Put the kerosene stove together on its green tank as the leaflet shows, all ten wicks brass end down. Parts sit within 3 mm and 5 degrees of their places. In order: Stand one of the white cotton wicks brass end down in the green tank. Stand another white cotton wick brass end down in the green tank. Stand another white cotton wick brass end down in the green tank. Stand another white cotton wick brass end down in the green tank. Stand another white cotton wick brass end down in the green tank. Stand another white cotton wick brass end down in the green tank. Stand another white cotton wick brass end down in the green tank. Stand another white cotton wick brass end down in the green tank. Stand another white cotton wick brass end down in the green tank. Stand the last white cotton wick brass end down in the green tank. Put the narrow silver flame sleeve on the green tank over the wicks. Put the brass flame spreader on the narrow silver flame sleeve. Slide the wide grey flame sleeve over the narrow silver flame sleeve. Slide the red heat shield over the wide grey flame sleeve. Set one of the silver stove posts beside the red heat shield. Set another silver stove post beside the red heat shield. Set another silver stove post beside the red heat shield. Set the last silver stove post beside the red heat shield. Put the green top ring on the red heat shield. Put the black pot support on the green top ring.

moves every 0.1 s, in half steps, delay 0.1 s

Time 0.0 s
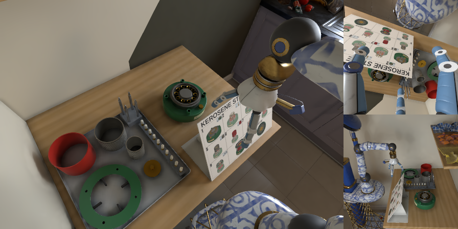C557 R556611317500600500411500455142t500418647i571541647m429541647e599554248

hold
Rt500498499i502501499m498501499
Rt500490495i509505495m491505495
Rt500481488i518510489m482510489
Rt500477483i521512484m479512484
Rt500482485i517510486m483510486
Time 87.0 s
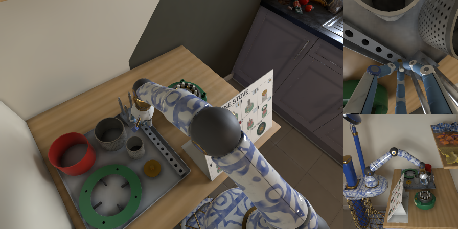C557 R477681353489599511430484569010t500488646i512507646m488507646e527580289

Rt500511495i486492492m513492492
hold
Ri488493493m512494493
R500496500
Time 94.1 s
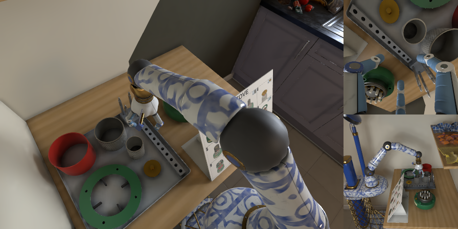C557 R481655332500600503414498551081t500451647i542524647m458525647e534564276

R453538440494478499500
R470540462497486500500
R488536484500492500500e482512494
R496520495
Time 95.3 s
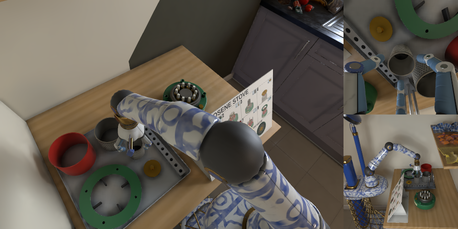C557 R474670322500600500409500541077t500454647i540523647m459523647e527569275

R502518499t500505500i496497500m504498500
Rt500505500i495497500m504498500
Rt500505500i495497500m504498500
R499500498t500505500i495497500m504498500
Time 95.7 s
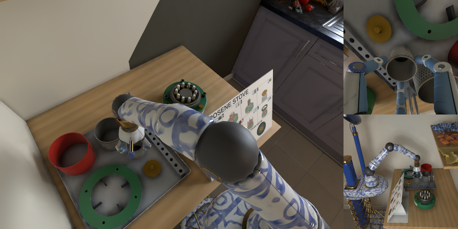C557 R474672322500600500409500540066t500460647i536520647m464521647e527570275

Rt500505500i499500500m504498500
R500500500t500506499i492496498m507496499
Rt500511497i484491495m515492496
Rt500516495i478487492m521488493
R500496500
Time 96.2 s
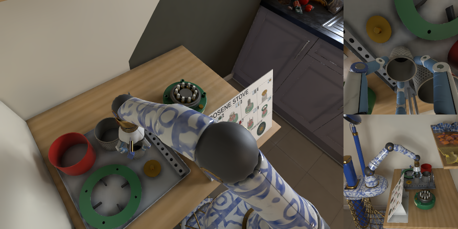C557 R474672322500600500409500540062t500462647i534520647m466520646e527570275

R501480502
R505462506
R517446522
R530436538
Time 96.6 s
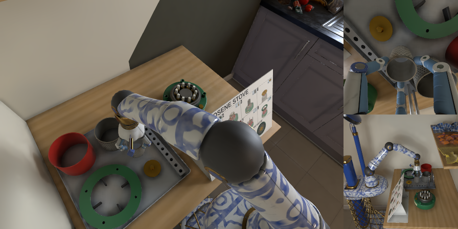C557 R476664325499600500409500541061t500463647i534520646m466520646e529567275

R546438555
R558446567
R561456574
R563460577
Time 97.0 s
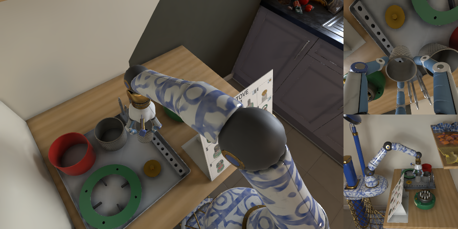C557 R486653337499600500409500540061t500463647i534520646m466520646e537564280

R563466577
R565468579
R565472579
R566472578e515516539
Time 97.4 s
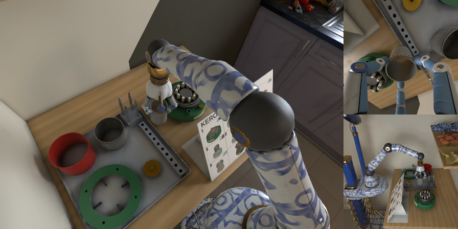C557 R500646355500600500409500540061t500463647i534520646m466520646e542565288

R566472578
R566474580
R566478580
R568482579
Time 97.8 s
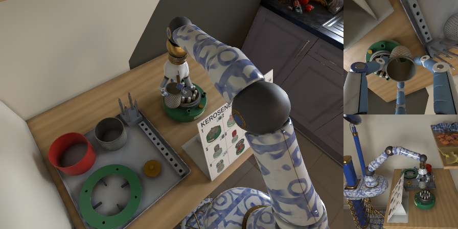C557 R514641372500600499409500541061t500463647i534520646m466520646e546570299

R564488574
R557498569
R540514547
R520524525
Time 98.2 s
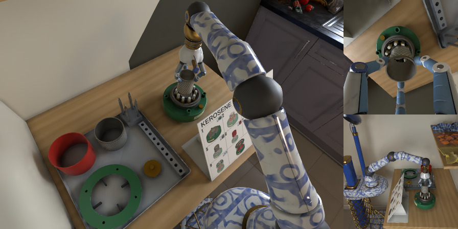C557 R526641386500600499409500541061t500463647i534520646m466520646e552579310

R506516508
Ri480487493
hold
hold
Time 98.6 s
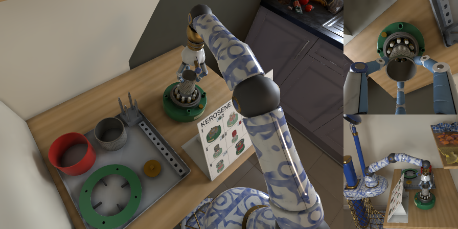C557 R527643387500600500409500540061t500463647i534520646m466520646e552580311

hold
R499502498
R499506498
R500508497
R502510499499502498500
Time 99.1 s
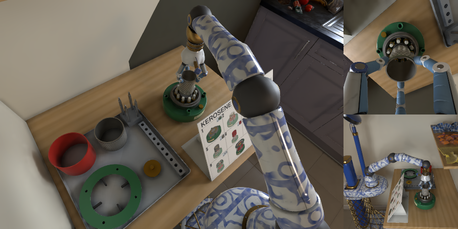C557 R527644387500600500409500541061t500463647i534520646m466520646e552579310

R500510500
R500512500500500500500
R502512499
R500510500
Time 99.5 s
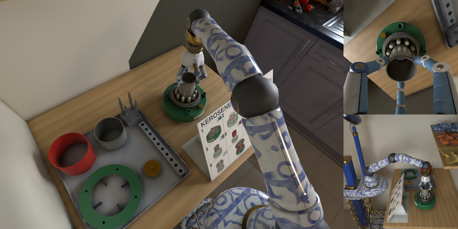C557 R527647387500600500409501541061t500463647i534520646m466520646e551580310

R500510500
R500510500
R500510500
R500510500
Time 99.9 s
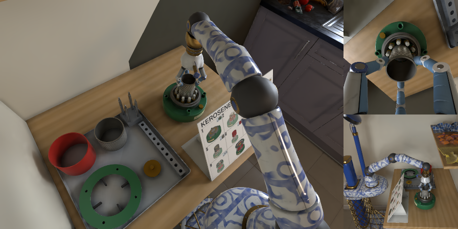C557 R527649387500600499409501541061t500463647i534520646m466520646e551580311

R500510500
R499510498
R500510497
R502506499
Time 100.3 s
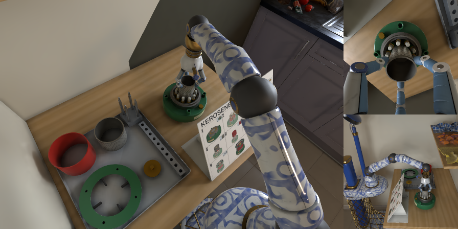C557 R527652387500600499409501541061t500463647i534520646m466520646e551581311

R500502500
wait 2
Rt500514496i481488494m519490494
Rt500507498i491494498m509495498
R500498500t500499500i500500501m500500501
Ri501501500m499500500
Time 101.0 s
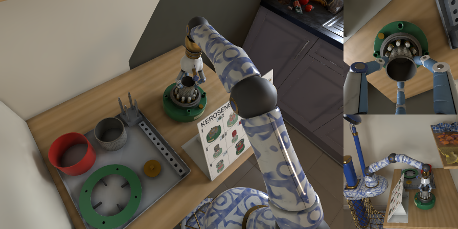C557 R527652387500600500409501541062t500462647i535520647m466520646e551581311

R500494500t500499500i501501500m499501500
R500478500t500499500i501501500m498501500
R501462502t500497500i502501500m497502500
R502472499t500493500i505503500m495503500
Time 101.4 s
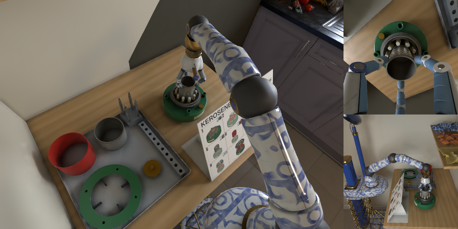C557 R527649387500600500409500541067t500460647i536521647m464521647e551580310

R500490500t500494500i504502500m497502500
Rm498501500
hold
R500498497t500503500i497498500m502498500
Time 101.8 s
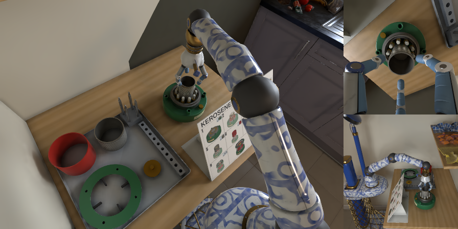C557 R527646387500600500409501541076t500454647i540523647m460523647e551580310

R494488487t500509500i492496500m507495500
R486478470t500512500i489494500m510494500
R474484441t500512500i489494500m511494500
R463498417500498500500t500512500i489493500m511494500
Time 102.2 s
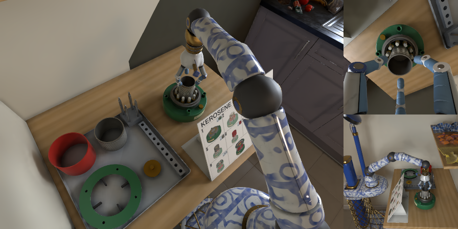C557 R525644383500600500409500541058t500463647i532519647m467519647e550573304

R454506403t500512500i489493500m511494500
R454512399t500511500i490494500m511494500e482450425
R455518398t500504499i494497498m506497498
R455522398499498498500t500502500i497499500m502499500
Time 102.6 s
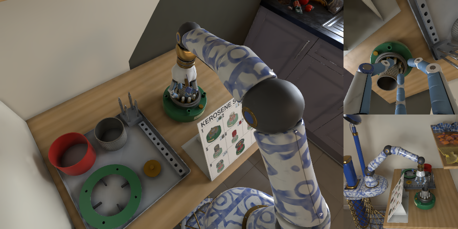C557 R515646362500600500408500540030t500477647i520511647m480512647e547562288

R455522398t500502499i497498499m502498499
R455522401t500508497i491494496m509495496
R455526401498498501500t500502500i499499500m501499500
R455528401t500502500i497498499m503499500
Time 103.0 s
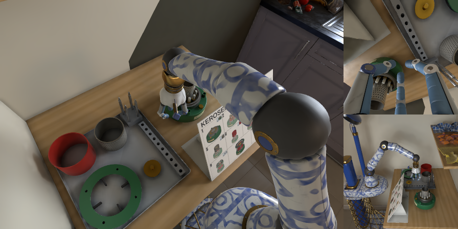C557 R506651340500600500408500539018t500482645i514508645m485509644e547556276

R456532402500498500500t500505498i492496496m507496497
R456540405t500498501i503502501m498501501
R459550410
R463562417498498501500
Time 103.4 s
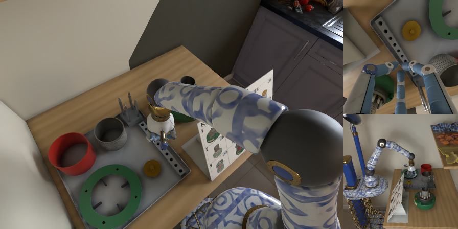C557 R496659318500600501408500538015t500483645i512507644m487508644e544554268

R471574434
R479580450
R489568473
R497548490
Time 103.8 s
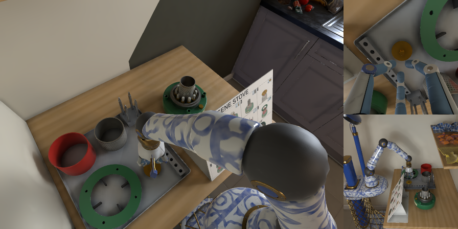C557 R491676305500600500407500537024t500480647i517510646m483510646e537559268

R500524500
R500508500500500500500
hold
hold
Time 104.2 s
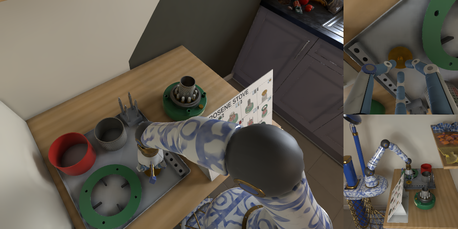C557 R491680305500600500407500537024t500480647i517510646m483510646e535560268

hold
R503516498
R503532495500498500500t500503500i498499500m501499500e482514504
R502536496t500505500i496498500m503498500e480516503
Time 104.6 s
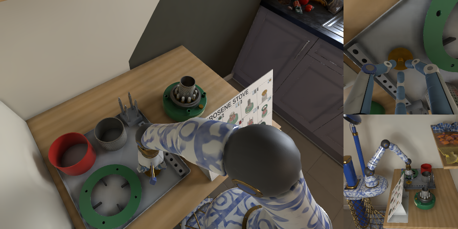C557 R491684304500600500407500537024t500480647i517510646m483510646e533562269

R502530499t500505500
R502518499t500505500i496498500m504498500
Ri496498500m504498500
R500500500t500501500i499499500m502499500
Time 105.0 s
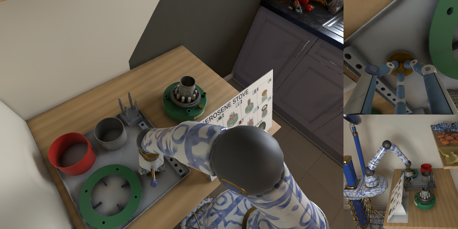C557 R491688304500600500407500537014t500486647i513508647m486508647e531564270

Rt500505497i494496496m506496496
Rt500510494i487493492m513493492
Rt500513492i483491489m516491489
R500496500t500513493i483491490m516491490
R501478502t500512494m516491490
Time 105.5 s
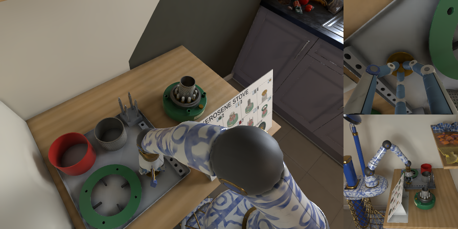C557 R491688304500600500407500537010t500488645i512507645m488507645e531564270

R501458504
R504434512
R509416521
R517410538
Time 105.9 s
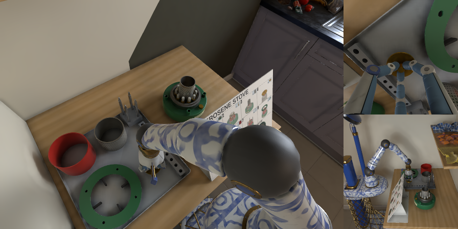C557 R492677306500600500407500537010t500488645i512506645m488507645e538558267

R523412555
R531422572
R536434581
R538444587
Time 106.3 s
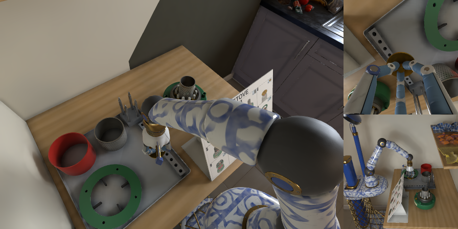C557 R497659319500600500407500537010t500488645i512506645m488507645e546554270

R539452591
R541462595
R543466596
R542468599500500500500
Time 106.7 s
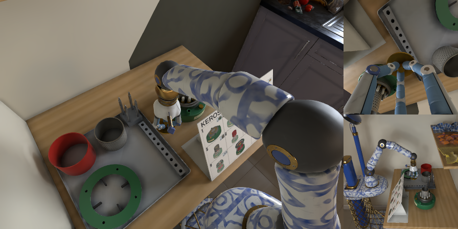C557 R506649339500600500407500537010t500488645i512506645m488507645e548556278

R542472599
R542474599e496532554
R544472598
R544474598
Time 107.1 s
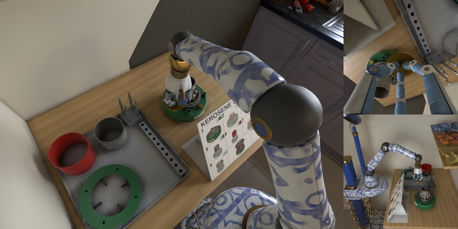C557 R515643360500600499407500536010t500488645i512506645m488507645e548563291

R545478599
R543486596
R539496589
R527510563
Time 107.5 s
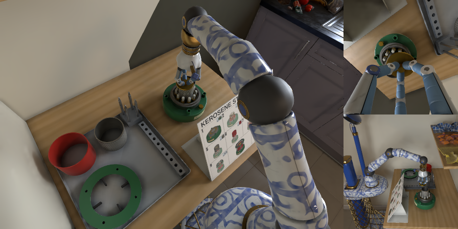C557 R524639381500600499407501537010t500488645i512506645m488507645e551576307

R513522533
R503516510
Ri483492490
hold
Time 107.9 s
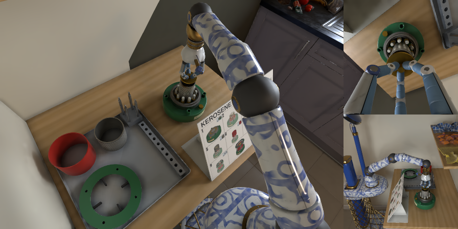C557 R527642388500600499407501536010t500488645i512506645m488507645e552580311

R500498500
hold
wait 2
R500502500
R500506497
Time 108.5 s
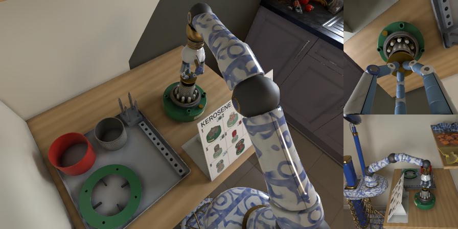C557 R527642388500600500407500536010t500488645i511506645m488507645e552580311

R500510497
R500510497
R500510500
R500508500
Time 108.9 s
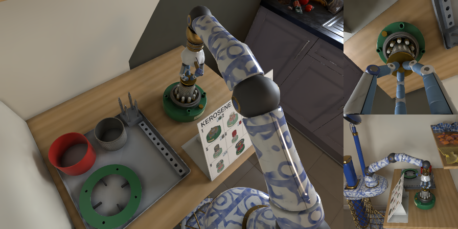C557 R527645387500600500407500536010t500488645i511506645m488507645e552580310

R500508500
R500508500
R500510500
R500508500
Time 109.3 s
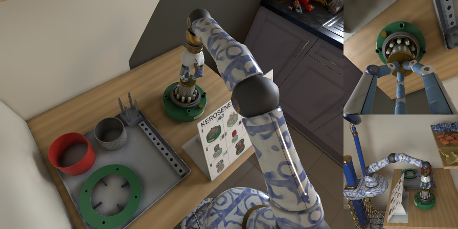C557 R527647387500600500407500537010t500488645i511506645m488507645e551580311

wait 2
Rt500511494i483493490
Rt500505498i492497496m508496496
Rt500499500i500499500m500500501
Ri501500500m499500500
R500494500t500499500i501501500m499501500
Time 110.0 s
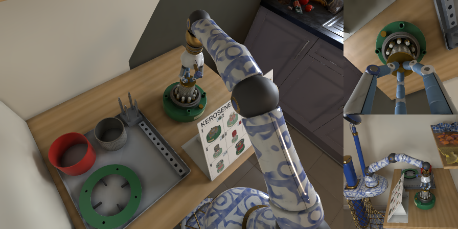C557 R527647387500600500407500536013t500487646i513507646m487507646e551580311

R502480499t500498499i501501499m498501499
R500462497t500501499i499500499m501500499
R495450497t500494500i504503500m496503500
R487444493t500488501i510506501m490506501
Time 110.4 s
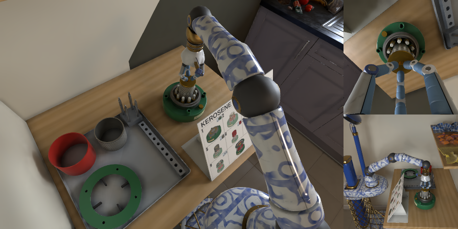C557 R526641387500600500407500536015t500486645i513508645m486508645e552579310

R463446478t500482501i515509501m485509501
R437452463500498503500t500480501i517510501m483510501
R420472451t500481501i518510501m482510501
R412492447t500481500i517510500m483510500
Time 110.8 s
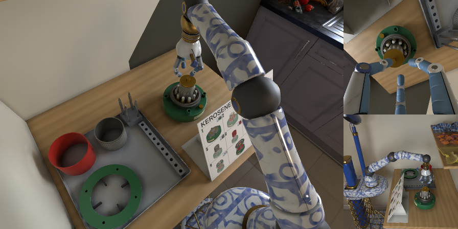C557 R517631381499600500407499536053t500465646i529517647m470518647e548577306

R409506447500498500500t500482500i517510500m483510500
R411514445501498502500t500482500i517510500m483510500
R412520447501498502500t500482500i517510500m483510500
R412526447501498502500t500482500i516509500m484509500e458506469
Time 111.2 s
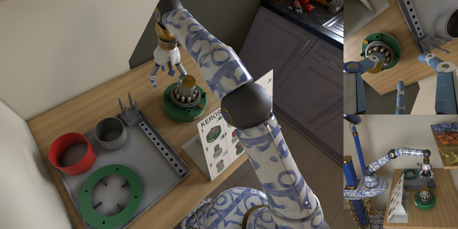C557 R497633369499600501406499535100t500442647i550529647m449530647e540576299

R412528447500498503500i511506499m490506499e458512469
R414528446500498503500
R416528449501498502500t500497500
R415532450502498503500t500499500
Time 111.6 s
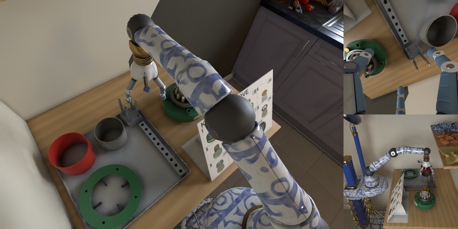C557 R479639357498600501406498533130t500427647i563536647m437537647e531579294

R414534448
R416536449500498503500
R419542452
R423550454501498502500
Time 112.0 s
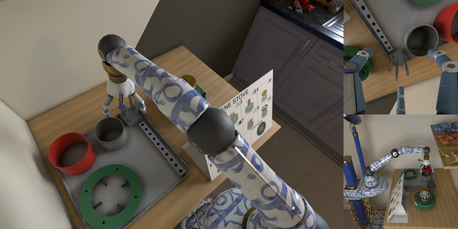C557 R460646346497600502405496532131t500426647i563536646m437537646e522588291

R433558461
R447564468
R469556484
R488542494500500503500
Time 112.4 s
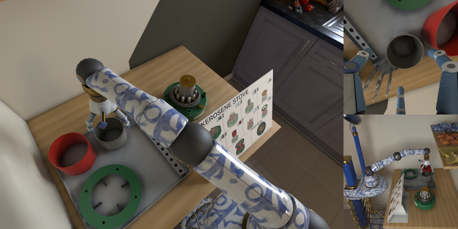C557 R447659338496600503405496531131t500426647i563536646m437537646e516600289

R499522498
hold
R501500502
hold
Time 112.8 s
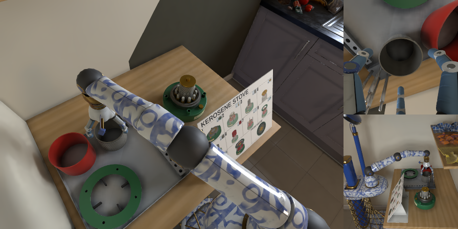C557 R446663337495600503405495531131t500426647i563536646m437537646e516599289

hold
hold
R499520496
R498540491502498499500t500504500i497498500m503498500
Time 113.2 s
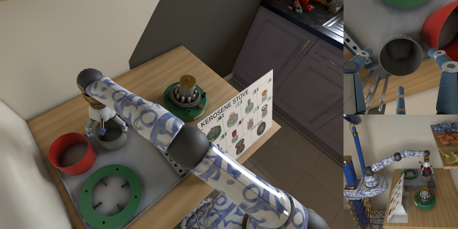C557 R446665337495600503405495531131t500426647i563536646m437537646e516599289

R499546493t500506500i495497500m505497500
R500540497i495497500
R500524500i495497500m505497500
Rt500501499i495497500m505497500
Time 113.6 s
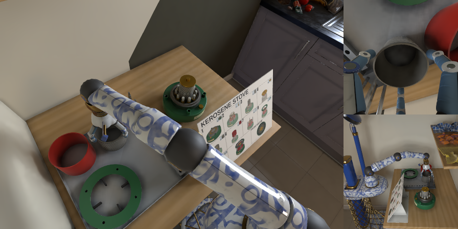C557 R446673337496600503405495531119t500432647i558533646m442534646e514600288

Rt500501499i495497500m505497500
Rt500503500i500500501m501499501
Rt500504500
Rt500501501i496499501m503499501
Rt500507501i487493500m513493500
Rt500514501i477487499m523487499
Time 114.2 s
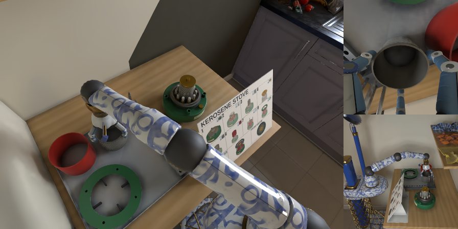C557 R446673337496600503405495531112t500434647i555531647m445531647e514600288

Rt500520500i473485498m528484498
hold
R500496500
R500480500
R501458502
R504432502
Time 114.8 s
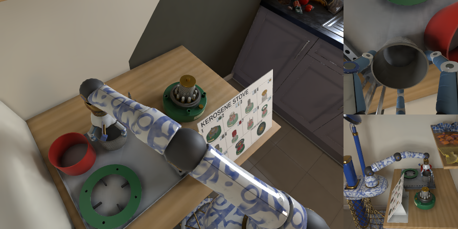C557 R446669337496600503405495531111t500435647i555531646m445531647e515599288

R506412501
R513400500
R520394502
R531394506
